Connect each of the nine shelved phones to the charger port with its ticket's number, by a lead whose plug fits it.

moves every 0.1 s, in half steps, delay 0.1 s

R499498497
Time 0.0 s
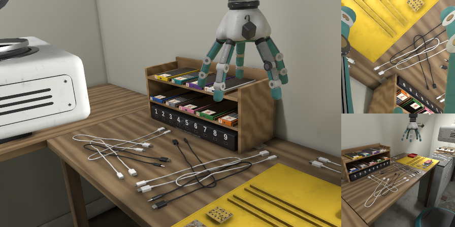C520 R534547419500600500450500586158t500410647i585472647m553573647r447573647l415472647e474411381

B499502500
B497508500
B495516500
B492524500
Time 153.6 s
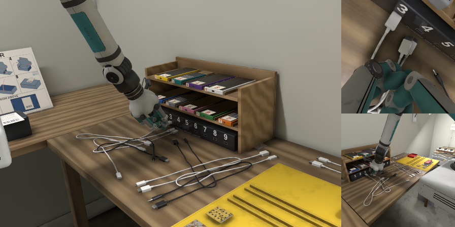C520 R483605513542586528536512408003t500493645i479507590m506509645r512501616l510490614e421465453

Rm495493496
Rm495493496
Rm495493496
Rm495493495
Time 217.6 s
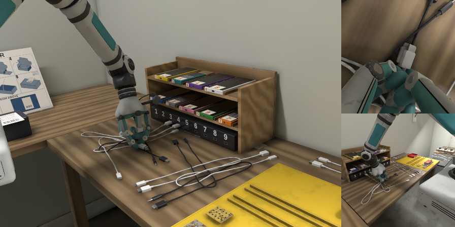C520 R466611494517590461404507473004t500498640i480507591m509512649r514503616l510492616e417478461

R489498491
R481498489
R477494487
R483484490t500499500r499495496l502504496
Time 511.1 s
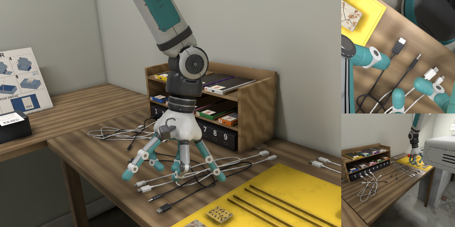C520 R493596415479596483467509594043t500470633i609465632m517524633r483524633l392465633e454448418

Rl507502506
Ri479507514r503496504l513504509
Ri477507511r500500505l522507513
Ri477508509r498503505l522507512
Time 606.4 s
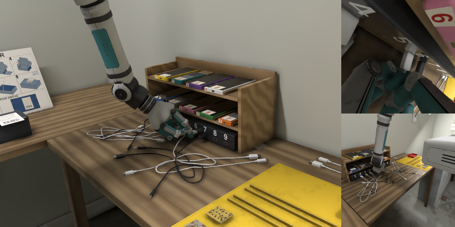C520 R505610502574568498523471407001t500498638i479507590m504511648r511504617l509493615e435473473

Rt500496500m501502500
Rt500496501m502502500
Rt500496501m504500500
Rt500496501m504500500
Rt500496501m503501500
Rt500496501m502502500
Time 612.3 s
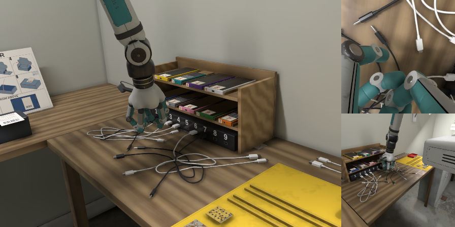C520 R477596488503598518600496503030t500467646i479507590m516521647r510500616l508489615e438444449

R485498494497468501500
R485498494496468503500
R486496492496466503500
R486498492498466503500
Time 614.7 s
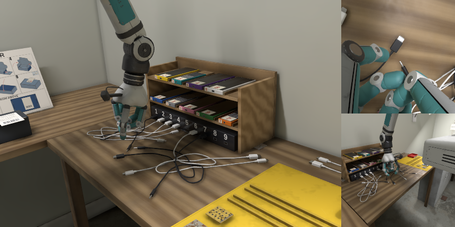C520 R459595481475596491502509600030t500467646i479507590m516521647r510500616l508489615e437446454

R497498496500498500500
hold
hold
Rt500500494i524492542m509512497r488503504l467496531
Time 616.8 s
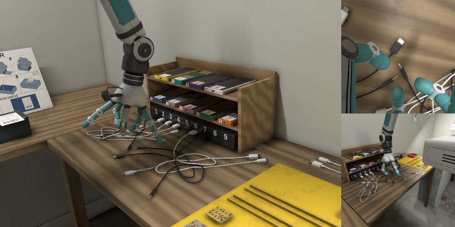C520 R458595481474596491500510600040t500470633i606466635m518525633r486520635l399467639e436446454

Ri478507512r498503505l522507511
Ri477507510r497503505l523507510
Ri476507508r497504505l522507508
Ri476508506r497504505l519506505
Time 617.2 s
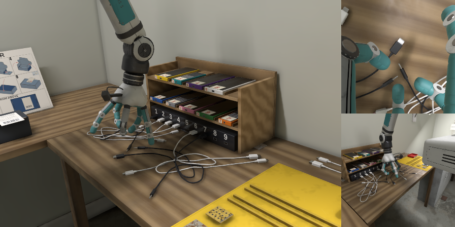C520 R458595481474596491500510600043t500470633i580474649m518525633r484522641l423475652e436446454

Ri476508504r497505505l515505503
Ri476508501l508502501
Ri476508500l506502500
Ri476508497l506502500
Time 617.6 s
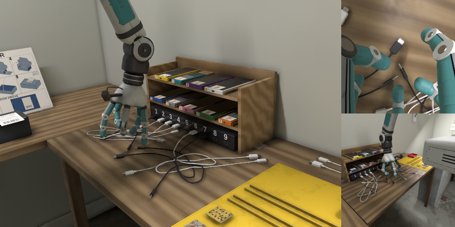C520 R458595481474596491500510600046t500471633i555482654m518525633r480527646l439480655e436446454

Ri477508495l506502499
Ri477507494l506502499
Ri478507492l506502499
Ri479507490l507502498
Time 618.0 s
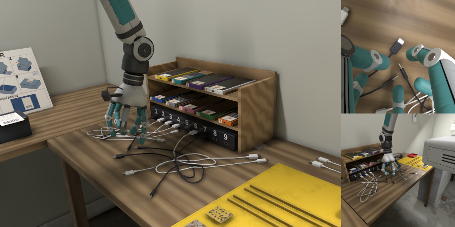C520 R458595481474596491500510600047t500470633i523493649m518525633r480528647l447483655e436446454

Ri480507488l507502498
Ri481506487l507502498
Ri482505485l507503497
Ri484505484l507503497
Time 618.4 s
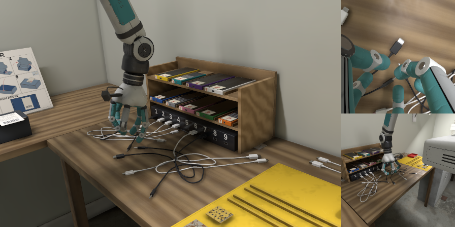C520 R458595481474596491500510600047t500470633i502500637m518525633r480528647l455485653e436446454

Ri485505483l507502497
Ri488504483l507502496
Ri492503486
Ri496501489
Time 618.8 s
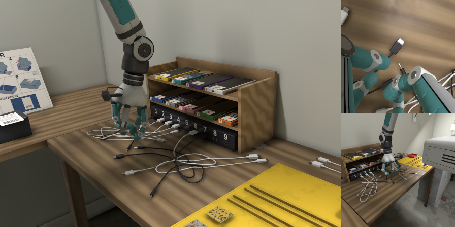C520 R458595481474596491500510600047t500470633i482506615m518525633r480528647l465489648e436446454

Ri498501491
Ri499500492
Ri500500492
Ri500500493
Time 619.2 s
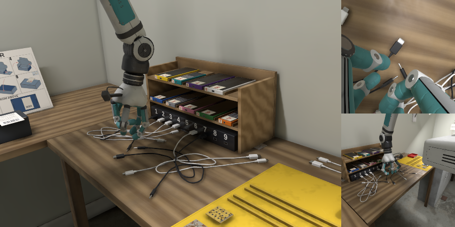C520 R458595481474596491500510600047t500470633i479507604m518525633r480528647l467489647e436446454

Ri501500493
Ri501500493
hold
hold
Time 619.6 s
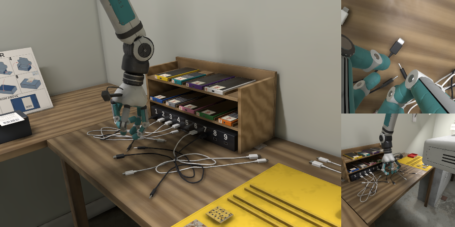C520 R458595481474596491500510600047t500470633i479507596m518525633r480528647l467489647e436446454

Rr506491500l510503500
Rr506492501l510503502
Rr512483490l520507491
Rr512483490l520507490
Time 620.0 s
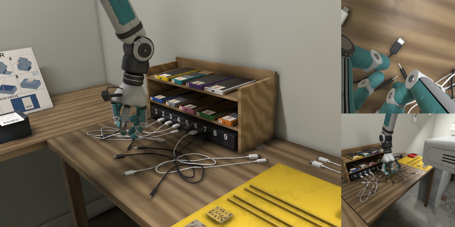C520 R458595481474596491500510600039t500470633i480507593m518525633r486519646l477493647e436446454

Rr512483488l520506489
Rr511485487l518506487
Rr510486485l517506486
Rr508485485l515508485
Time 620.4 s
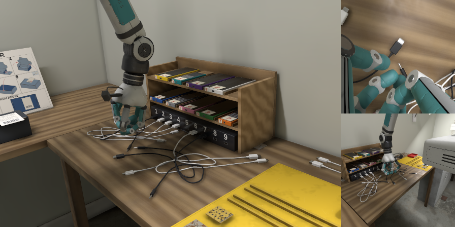C520 R458595481474596491500510600028t500470633i480507593m518525633r502505632l498495634e436446454

Rr505485484l514509484
Rr503484484l513510484
Rr502484484l512511484
Rr501484483l511512483
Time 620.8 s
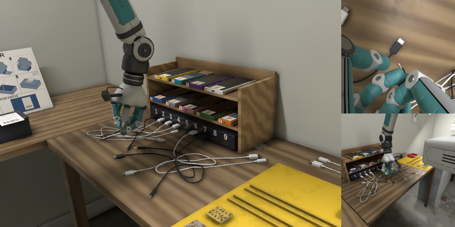C520 R458595481474596491500510600031t500471633i480507593m518525633r510502625l507493626e436446454

R499502497499500502500r500484483l510513483
R499518497494500510500r499484483l509513483
R501534498489502516500r498484483l509513483
R503540499487502520500r498484483l508514483
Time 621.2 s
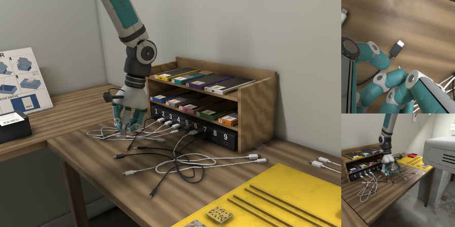C520 R458599481468594486500514599033t500470633i480507593m518525633r513501620l510492621e440452457

R501538498487500520500r498484483l508514483
R499522497493500512500r497484483l508514483
R499506497
R497498496500500500500r497484483l507514483
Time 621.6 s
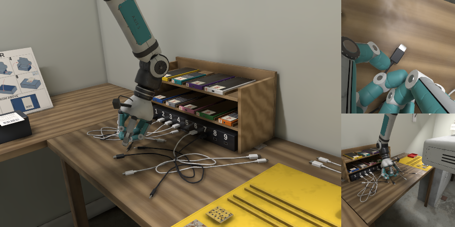C520 R458605481459589481499520598033t500470633i480507593m518525633r514501618l510492619e443461459

R499498497
Rl507514483
Rr498487488l506512487
R499498497
hold
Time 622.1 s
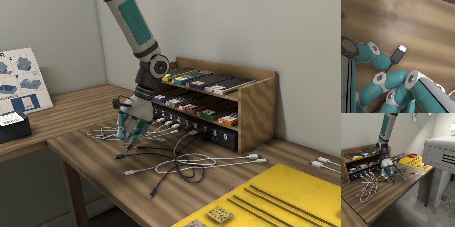C520 R458605481459589481499521598034t500470633i480507593m518525633r514501617l511491618e443462459

hold
Rm496494502
hold
Rm495493501
Rm492489492
Rm492489491
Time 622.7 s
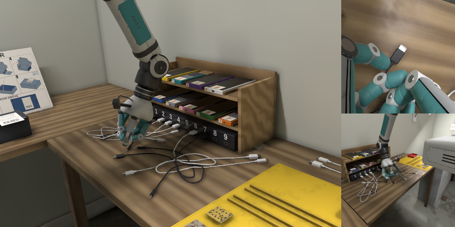C520 R458605481459589481498521598029t500470633i480507593m513518634r514501617l511491618e443462459

Rm492490491
Rm493490490r497488488
Rm492491490r497488488l505512488
Rm492491490r497488488l505512488
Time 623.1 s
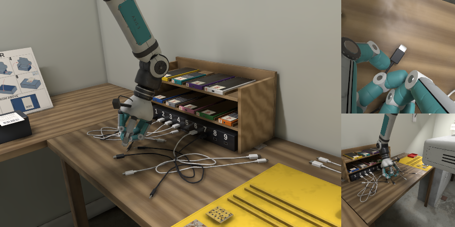C520 R458605481459589481498521598023t500470633i479507592m509512630r515501616l511491616e443462459

Rm492491490r497488488l505512488
Rm492491490r497488488
Rm492491490r497488488l505512488
R499500497m496496496r499495495l503505495
R496510495500504500500
R492520493500508500500
R490530490502510501500m496496496l502505495
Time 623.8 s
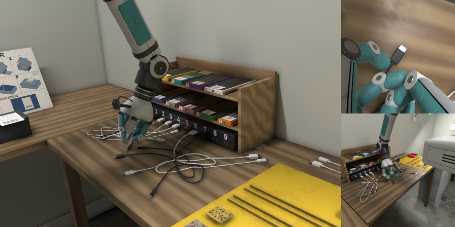C520 R458606481459589481500521598022t500470633i479507591m509510630r514501615l510490616e444462459

R488536489502508501500
R489530491500504500500
R491520495
R495512497
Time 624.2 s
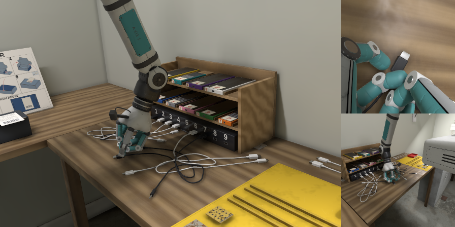C520 R455614479457589483505521598022t500470633i479507591m509510631r514501615l510490616e446468460

hold
R499500497
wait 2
Rt500503504
hold
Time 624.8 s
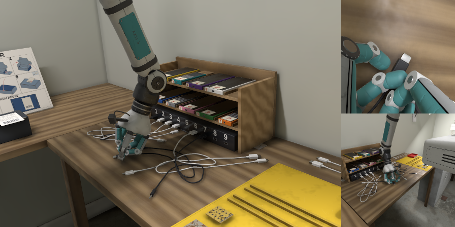C520 R455615479457589484505520598022t500471634i479507591m509510631r514501615l510490616e446468460

Rt500504503
Rt500510496
Rt500510496
Rt500510496
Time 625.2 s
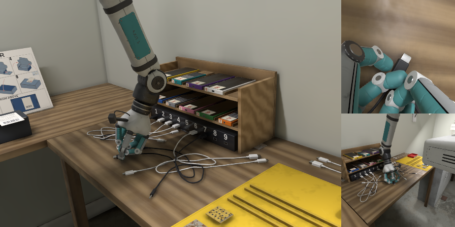C520 R455615479457589483505521598017t500478634i479507591m509510631r514501615l510490616e446468460

Rt500509495
Rt500509495
hold
Rm496496496
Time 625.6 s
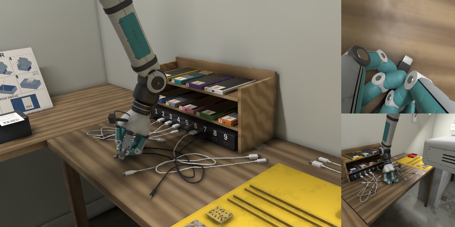C520 R455615479457589484505520598014t500484633i479507591m509512631r514501615l510490616e446468460

hold
hold
R500502500
hold
